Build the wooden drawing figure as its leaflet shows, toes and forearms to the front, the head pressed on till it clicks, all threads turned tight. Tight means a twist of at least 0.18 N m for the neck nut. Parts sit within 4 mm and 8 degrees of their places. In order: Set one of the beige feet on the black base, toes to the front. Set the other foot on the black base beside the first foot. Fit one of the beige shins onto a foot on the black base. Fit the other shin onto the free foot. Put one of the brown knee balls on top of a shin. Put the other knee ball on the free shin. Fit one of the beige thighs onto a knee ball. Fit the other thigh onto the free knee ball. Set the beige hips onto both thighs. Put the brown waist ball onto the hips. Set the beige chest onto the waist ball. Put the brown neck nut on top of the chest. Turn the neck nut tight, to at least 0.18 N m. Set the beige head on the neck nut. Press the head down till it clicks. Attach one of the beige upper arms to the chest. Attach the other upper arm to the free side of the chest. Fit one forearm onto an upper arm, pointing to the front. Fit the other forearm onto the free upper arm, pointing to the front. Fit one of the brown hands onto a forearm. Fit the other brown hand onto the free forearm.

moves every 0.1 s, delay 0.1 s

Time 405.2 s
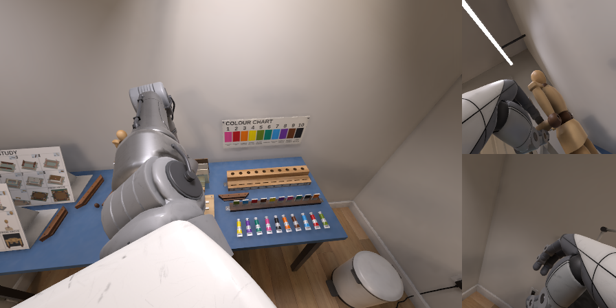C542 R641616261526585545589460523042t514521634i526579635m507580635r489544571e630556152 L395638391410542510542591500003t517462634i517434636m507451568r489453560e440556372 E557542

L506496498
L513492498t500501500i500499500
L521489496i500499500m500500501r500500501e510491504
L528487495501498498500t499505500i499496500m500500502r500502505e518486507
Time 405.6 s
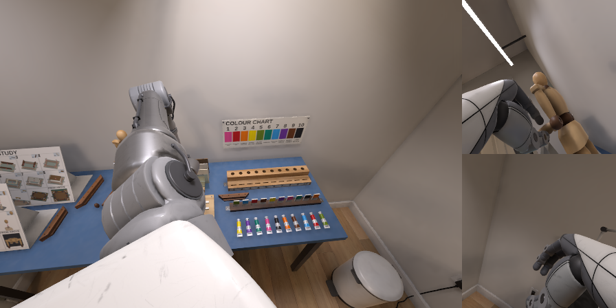C542 R641616261526585545589460523042t514521634i526579635m507580635r489544571e630556152 L399636391410542510542591499006t516464634i517433636m507451568r489453560e441554372 E557542

Re500501501 L531487494503495495500t499509500i500493499m500501507r500501505e519483507
L532488494505491491500t498511500i499491499m500501505r500501506e513482504
L530490494506489488500t499509500i500493500m499501507r500501505e502481500
L529491493506487487500m499500506r500502505e497481498
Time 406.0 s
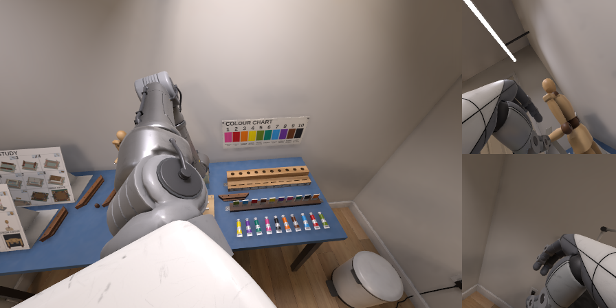C542 R641617261526585545589461523042t514521634i526579635m507580635r489544571e630557152 L410633389412548506548587505016t515472634i516426635m507453573r489454566e445549374 E557542

L529491493507487487500e498482498
L529490493507486486500r500501502
L530491493507486486500m500500501
L529491493506487486500m500500501
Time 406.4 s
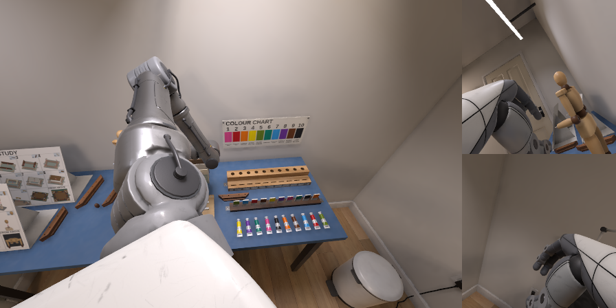C542 R641617261526585545589460523042t514521634i526579635m507580635r489544571e630557152 L423630386423564497561575523023t514477634i516422636m506453579r489456571e444541373 E557542

L529491492506487486500
L528491492507487486500
L529491492507486486500
L529491492507486486500
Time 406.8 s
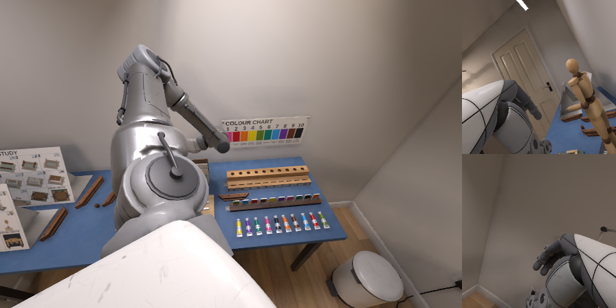C542 R640617261526585545589460523042t514521634i526579635m507580635r489544571e630557152 L437627383441580491570557544023t514477634i517422636m506453580r489457571e440533370 E557542

L529492492506487486500
L528492492506487486500
L528492492507487486500
L528492491507486486500
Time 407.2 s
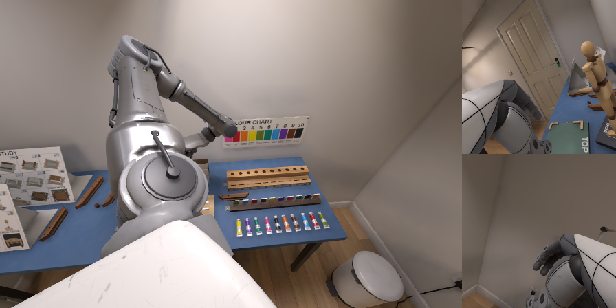C542 R640617261526585545589460523042t514521634i526579635m507580635r489544571e630557152 L448624380457589489570541559023t514477634i517422636m506453580r489457571e438530369 E557542

L528492491507487486500
L528492491506487485500
L528492492506487485500
L528492492506487486500
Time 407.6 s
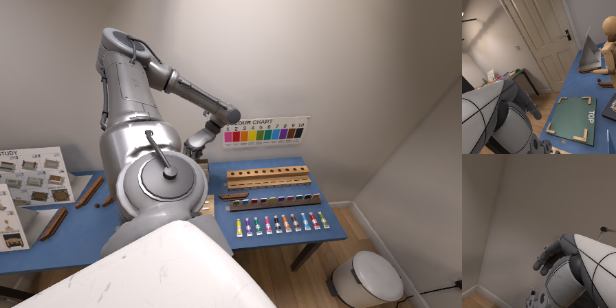C542 R640617261526585545589460523042t514521634i526579635m507580635r489544571e630557152 L461622377477597492564521574023t514477634i517422636m506453580r489457571e433526365 E557542

L526493492506487487500
L522494493505489488500
L516496494504492491500
L508497496503496495500
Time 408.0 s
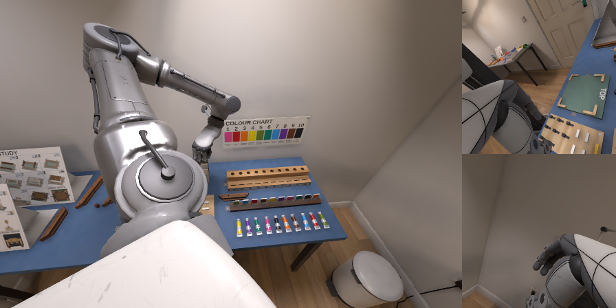C542 R641617261526585545589460523042t514521634i526579635m507580635r489544571e630557152 L473619375496600498552504585023t514477634i517422636m506453580r489457571e428523362 E557542

hold
hold
hold
hold
